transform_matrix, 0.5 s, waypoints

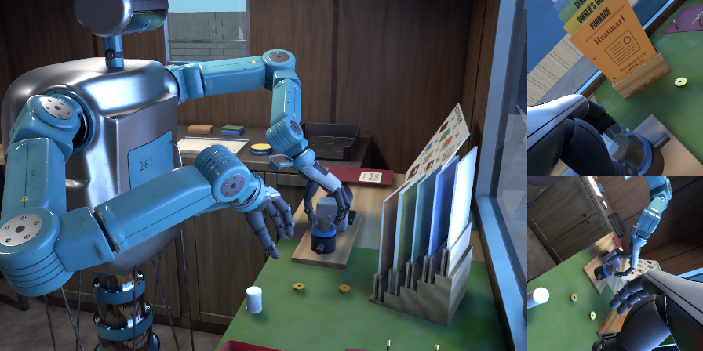R 468 -169 184, 34 14 -93, 1 99 15, 50, tips 15 15 124, 21 79 125, 4 80 125. L 495 148 99, 0 0 -100, -100 1 0, 47, tips 15 -15 124, 20 -78 125, 3 -76 125. Base. Camera 692 -979 602, -28 90 -33, 96 29 -2
right matrix: -0.940 0.005 0.340 0.468 0.057 0.988 0.143 -0.169 -0.335 0.154 -0.930 0.184; gripper: 0.050; thumb: 0.015 0.015 0.124; index: 0.021 0.079 0.125; middle: 0.004 0.080 0.125
left matrix: -0.011 -1.000 -0.004 0.495 -1.000 0.011 -0.004 0.148 0.004 0.004 -1.000 0.099; gripper: 0.047; thumb: 0.015 -0.015 0.124; index: 0.020 -0.078 0.125; middle: 0.003 -0.076 0.125
base: 0.000 0.000 0.000

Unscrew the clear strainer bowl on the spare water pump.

right matrix: -0.940 0.005 0.340 0.468 0.057 0.988 0.144 -0.170 -0.335 0.155 -0.929 0.184; thumb: 0.015 0.014 0.124; index: 0.021 0.080 0.125
left matrix: 0.872 -0.489 0.001 0.497 -0.489 -0.872 -0.002 0.145 0.002 0.002 -1.000 0.100; gripper: 0.032; thumb: 0.021 -0.046 0.117; index: 0.020 -0.060 0.122; middle: 0.004 -0.066 0.123
